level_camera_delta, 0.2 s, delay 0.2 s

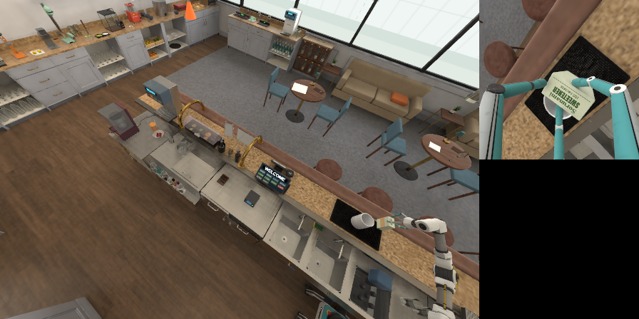R 1475 1347 303, 14 94 31, -39 34 -86, 54, tips 0 -33 199, 29 17 199, -29 17 200. Base. Camera 1662, 8 84 54, 100 -9 0

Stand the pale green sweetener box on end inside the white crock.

R430503545501500501485t500500499i489499498m512498498 B500500500
